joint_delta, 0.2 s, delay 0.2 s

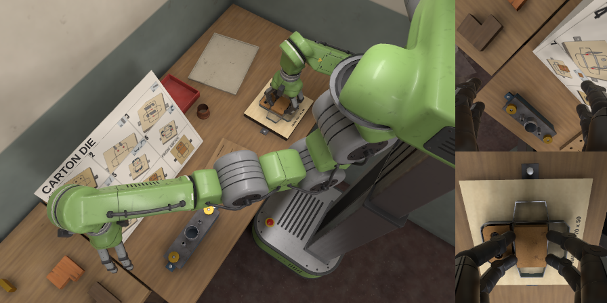R joints -32 -45 61 96 123 145 -26, 301 -54 46, 0 1 -100, -100 -1 0, 39, tips 18 -27 147, 18 28 146, -18 28 146, -18 -28 147. L joints 50 10 77 23 125 142 -150, 402 580 164, 0 0 -100, 71 -71 0, 126, tips 18 74 147, 18 -74 147, -18 -74 147, -18 74 147. Torso joints 799. Base. Camera 95 561 979, 25 -35 -90, -82 -57 0

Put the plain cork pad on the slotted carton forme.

R500500500500500500500504t500497500i500502500m500503500r500497500 B500500500
